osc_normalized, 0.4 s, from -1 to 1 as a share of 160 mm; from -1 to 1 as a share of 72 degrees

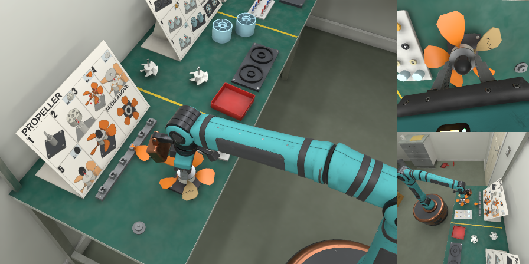R 700 0 896, 1 -1 -100, -31 95 -1, 48. Camera 395 512 1920, 27 -52 -81, -87 -49 2

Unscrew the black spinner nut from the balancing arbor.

[-0.001, -0.003, 0.004, 0.001, -0.003, -0.370, 0.13]
